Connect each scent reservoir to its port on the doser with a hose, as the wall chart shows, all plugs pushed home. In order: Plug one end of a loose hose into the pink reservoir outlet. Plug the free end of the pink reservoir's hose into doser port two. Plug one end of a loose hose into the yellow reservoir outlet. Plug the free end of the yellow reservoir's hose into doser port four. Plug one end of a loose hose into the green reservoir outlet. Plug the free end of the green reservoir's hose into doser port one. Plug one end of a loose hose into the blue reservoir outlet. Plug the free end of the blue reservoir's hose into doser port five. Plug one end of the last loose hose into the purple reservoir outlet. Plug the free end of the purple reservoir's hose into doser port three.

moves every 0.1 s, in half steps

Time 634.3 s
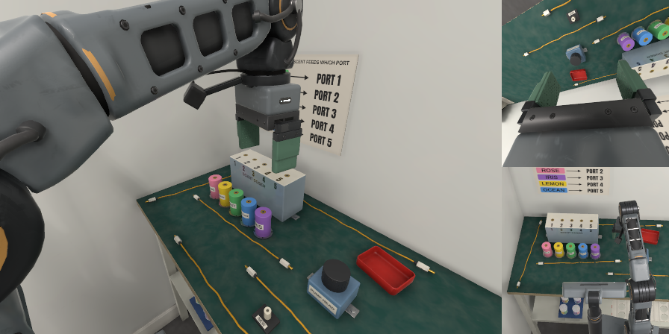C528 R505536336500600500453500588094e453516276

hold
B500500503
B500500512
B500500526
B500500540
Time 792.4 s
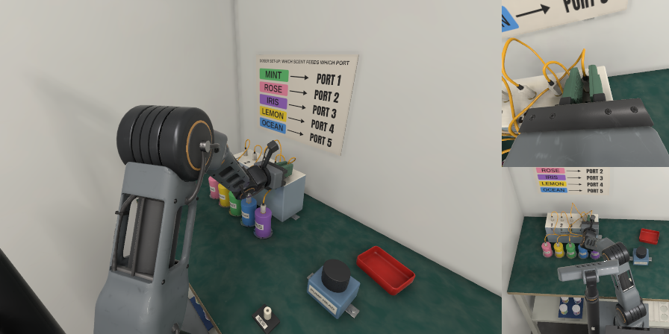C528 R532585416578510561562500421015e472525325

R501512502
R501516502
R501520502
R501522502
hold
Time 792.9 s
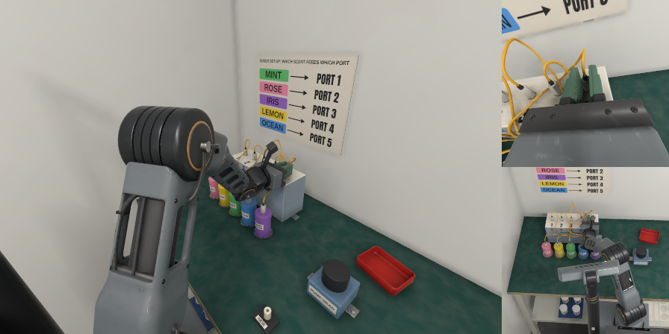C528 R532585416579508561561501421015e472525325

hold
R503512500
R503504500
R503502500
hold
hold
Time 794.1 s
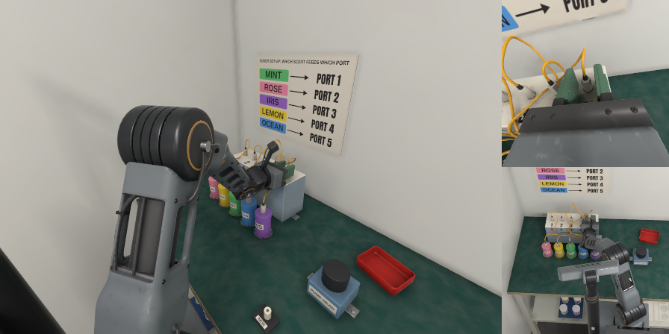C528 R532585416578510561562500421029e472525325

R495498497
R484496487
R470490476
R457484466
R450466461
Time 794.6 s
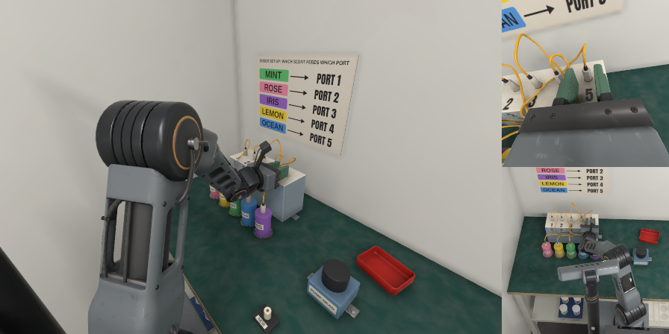C528 R525583411578510561562500421029e469522320

R450442461499502498500
R454424465
R452418472
R441432476500500503527
R425458474498498504500
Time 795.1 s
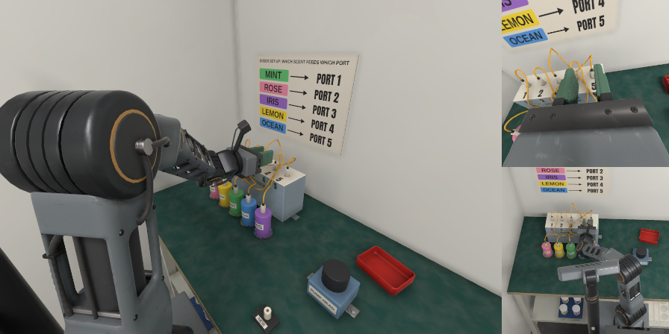C528 R510565402579511561561500421029e462516302

R411488470497498505540
R408510466497500505540
R410520462495500507540
R412522458494500505540
R418516459492500506534
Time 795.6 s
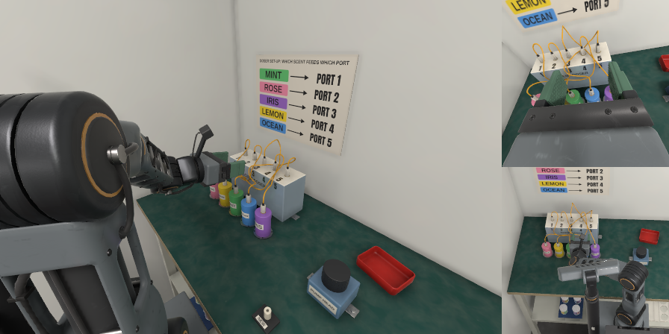C528 R489567394577517561562500421069e460515292

R425508465494502508500
R441500476494502508500
R458498483495500507500
R475498492
hold
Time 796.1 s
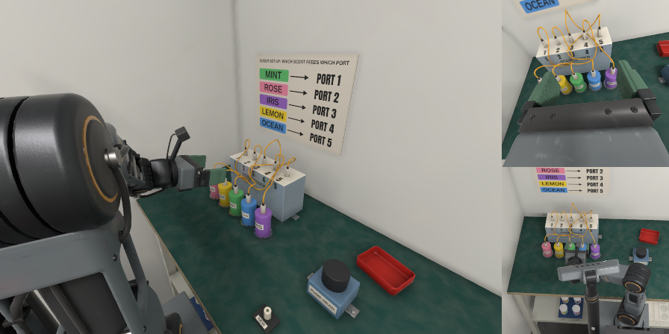C528 R475568388576524560562500421094e460515288

R497500500
R500500500
hold
hold
hold
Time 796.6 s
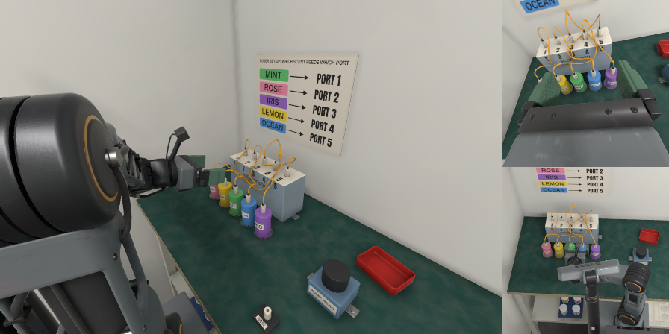C528 R475568388576524560562500421094e460515288

hold
hold
hold
hold
hold
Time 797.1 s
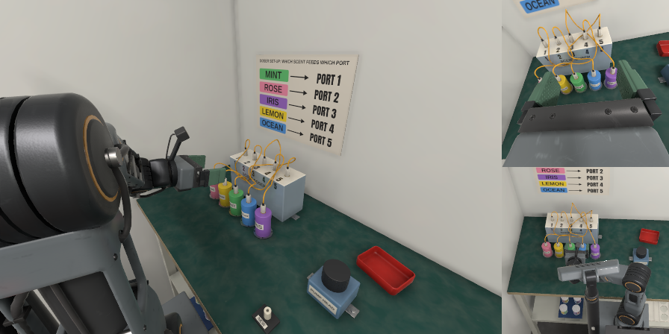C528 R475568388576524560562500421094e460515288

done
